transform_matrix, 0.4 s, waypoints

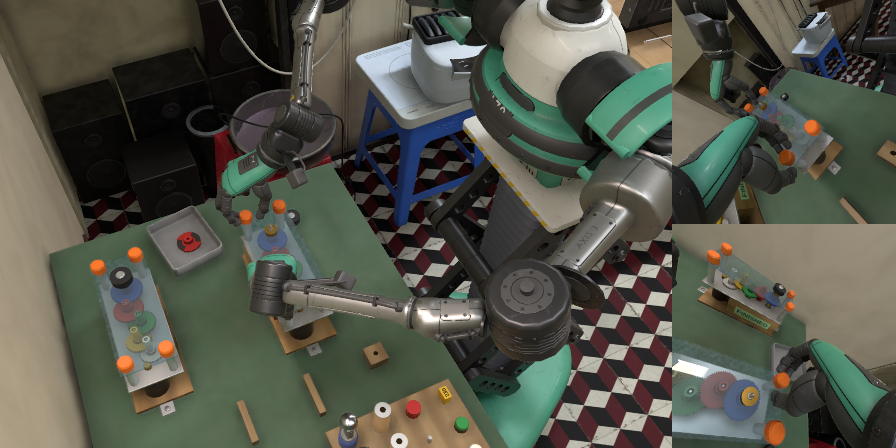R 489 -165 143, 0 0 -100, 97 -23 0, 27, tips 15 26 125, 23 68 125, 6 68 126, -10 40 64, -22 40 58. L 492 39 142, 0 1 -100, 31 95 1, 27, tips 15 -25 124, 24 -68 125, 6 -68 125, -10 -40 63, -22 -40 57. Base. Camera 664 627 1085, -26 -58 -77, -91 41 0
right matrix: 0.230 0.973 0.003 0.489 0.973 -0.230 0.001 -0.165 0.002 0.003 -1.000 0.143; gripper: 0.027; thumb: 0.015 0.026 0.125; index: 0.023 0.068 0.125; middle: 0.006 0.068 0.126; ring: -0.010 0.040 0.064; little: -0.022 0.040 0.058
left matrix: -0.950 0.313 -0.004 0.492 0.313 0.950 0.011 0.039 0.007 0.009 -1.000 0.142; gripper: 0.027; thumb: 0.015 -0.025 0.124; index: 0.024 -0.068 0.125; middle: 0.006 -0.068 0.125; ring: -0.010 -0.040 0.063; little: -0.022 -0.040 0.057
base: 0.000 0.000 0.000

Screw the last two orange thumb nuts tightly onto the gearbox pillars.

right matrix: -0.464 0.886 0.002 0.487 0.886 0.464 0.003 -0.166 0.001 0.003 -1.000 0.143; index: 0.024 0.068 0.126; middle: 0.006 0.068 0.125; ring: -0.010 0.040 0.066; little: -0.021 0.039 0.059
left matrix: -0.923 -0.385 -0.007 0.490 -0.385 0.923 0.000 0.039 0.007 0.003 -1.000 0.142; index: 0.024 -0.067 0.126; middle: 0.006 -0.067 0.125; ring: -0.010 -0.040 0.065; little: -0.022 -0.040 0.058
